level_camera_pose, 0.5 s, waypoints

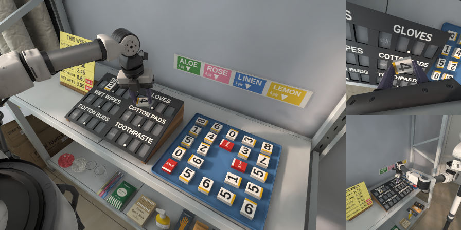R -102 428 575, 13 99 12, 99 -12 -8, 45. Base. Camera 567, 2 66 75, 100 -2 0
R475607394513599512599488492045 B500500500

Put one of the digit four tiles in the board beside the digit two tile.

R452606413517597516577477560039
